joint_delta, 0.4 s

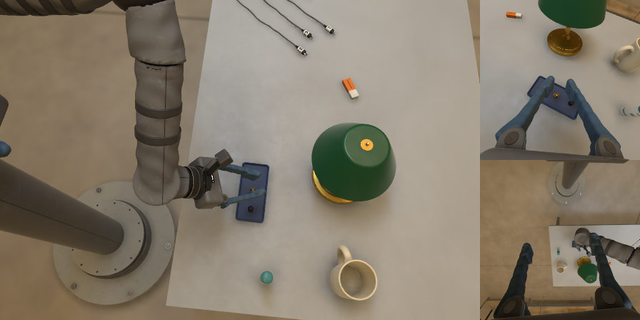R joints 131 31 -80 107 -96 135 -155, 327 -94 521, 0 0 -100, -19 98 0, 124. L joints 102 6 -138 106 -162 88 115, 597 99 79, 72 26 -65, 34 -94 0, 26. Camera 601 -130 874, -6 33 -94, 99 13 -1

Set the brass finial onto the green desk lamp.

R499501501501500499501500 L464448504432536576515500
